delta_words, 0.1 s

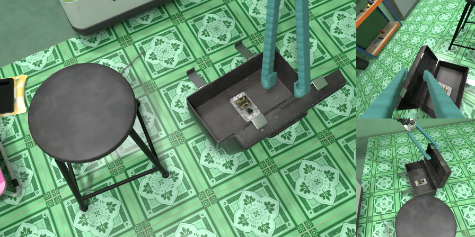R 268 947 500, 9 81 -58, -72 46 52, 78. Camera 1315, -4 92 39, 100 4 0

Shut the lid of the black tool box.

R right 8 up 5 near 12 tipaway 2 cw 7 tipright 5
